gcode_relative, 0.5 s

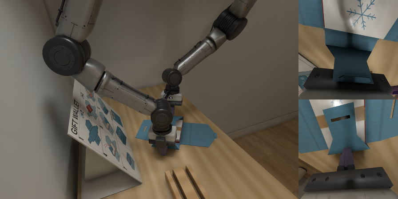R 211 95 42, -15 10 -98, 54 84 0, 0. L 36 209 13, 1 -1 -100, -55 -84 0, 0. Base. Camera -428 372 516, 84 -23 -49, -31 -95 -9

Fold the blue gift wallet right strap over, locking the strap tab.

T1 G91 G1 X0.0 Y0.0 Z0.0 A0.0 B0.0 C0.0 S0.4
T2 G91 G1 X11.9 Y-8.4 Z20.9 A-1.1 B-2.0 C0.0 S0.0
